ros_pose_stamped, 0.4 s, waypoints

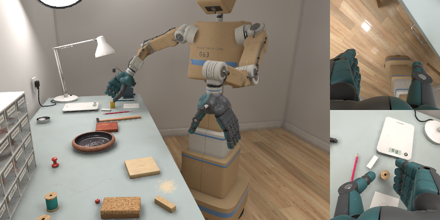R 368 -569 844, 42 -41 -81, -53 -83 14, 56, tips 0 -42 180, 43 39 184, 14 39 184, -14 39 184, -43 39 184. L 646 242 862, -8 0 -100, 0 -100 0, 156, tips 0 97 180, 43 -93 183, 14 -93 183, -14 -93 183, -43 -93 183. Camera 1588 602 1277, -81 -51 -30, -54 84 1
right_pose: {position: {x: 0.3683, y: -0.5689, z: 0.8437}, orientation: {x: 0.918, y: -0.246, z: 0.270, w: 0.151}}
right_gripper: {position: 0.0555}
right_thumb: {thumb_x: 0.0000, thumb_y: -0.0420, thumb_z: 0.1802}
right_index: {index_x: 0.0427, index_y: 0.0393, index_z: 0.1839}
right_middle: {middle_x: 0.0142, middle_y: 0.0393, middle_z: 0.1839}
right_ring: {ring_x: -0.0142, ring_y: 0.0393, ring_z: 0.1839}
right_little: {little_x: -0.0427, little_y: 0.0393, little_z: 0.1839}
left_pose: {position: {x: 0.6457, y: 0.2420, z: 0.8623}, orientation: {x: -0.999, y: 0.000, z: 0.042, w: 0.002}}
left_gripper: {position: 0.1564}
left_thumb: {thumb_x: 0.0000, thumb_y: 0.0966, thumb_z: 0.1802}
left_index: {index_x: 0.0427, index_y: -0.0934, index_z: 0.1834}
left_middle: {middle_x: 0.0142, middle_y: -0.0934, middle_z: 0.1834}
left_ring: {ring_x: -0.0142, ring_y: -0.0934, ring_z: 0.1834}
left_little: {little_x: -0.0427, little_y: -0.0934, little_z: 0.1834}

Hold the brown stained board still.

right_pose: {position: {x: 0.3736, y: -0.5774, z: 0.8080}, orientation: {x: 0.918, y: -0.247, z: 0.271, w: 0.151}}
right_gripper: {position: 0.0557}
right_thumb: {thumb_x: 0.0000, thumb_y: -0.0422, thumb_z: 0.1802}
right_index: {index_x: 0.0427, index_y: 0.0394, index_z: 0.1838}
right_middle: {middle_x: 0.0142, middle_y: 0.0394, middle_z: 0.1838}
right_ring: {ring_x: -0.0142, ring_y: 0.0394, ring_z: 0.1838}
right_little: {little_x: -0.0427, little_y: 0.0394, little_z: 0.1838}
left_pose: {position: {x: 0.6456, y: 0.2418, z: 0.8626}, orientation: {x: -0.999, y: 0.001, z: 0.042, w: 0.002}}
